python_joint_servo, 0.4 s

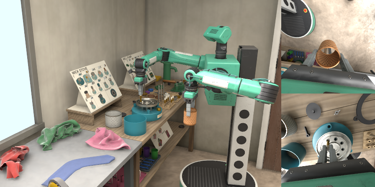R joints 100 5 -93 80 -80 89 92, 582 93 955, 0 0 -100, -29 -96 0, 9. L joints 78 121 -62 137 107 -98 4, 239 504 993, -1 0 -100, 26 97 0, 68. Torso joints 542. Base. Camera 255 2037 1570, 16 -94 -30, -99 -17 0
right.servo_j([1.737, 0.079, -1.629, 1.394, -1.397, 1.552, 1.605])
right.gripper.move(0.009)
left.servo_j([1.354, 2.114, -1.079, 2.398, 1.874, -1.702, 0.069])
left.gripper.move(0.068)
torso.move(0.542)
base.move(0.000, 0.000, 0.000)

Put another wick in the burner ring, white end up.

right.servo_j([1.733, 0.080, -1.632, 1.396, -1.403, 1.546, 1.606])
right.gripper.move(0.000)
left.servo_j([1.354, 2.114, -1.079, 2.397, 1.874, -1.702, 0.068])
left.gripper.move(0.058)
